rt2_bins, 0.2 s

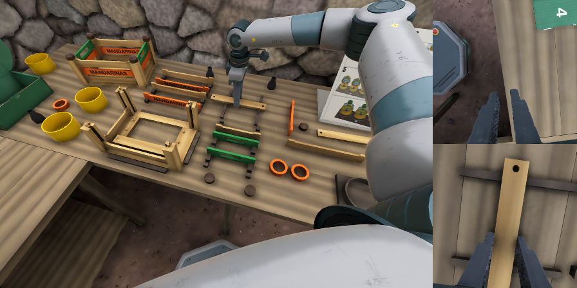R 672 -302 26, -3 -5 -100, -82 57 0, 33. L 381 436 218, 0 0 -100, 57 82 0, 18. Base. Head -18 54. Camera 124 -22 559, 55 -19 -81, -32 -95 0

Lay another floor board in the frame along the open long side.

0 128 132 150 128 128 128 210 128 128 128 128 128 128 219 128 128 128 128 128
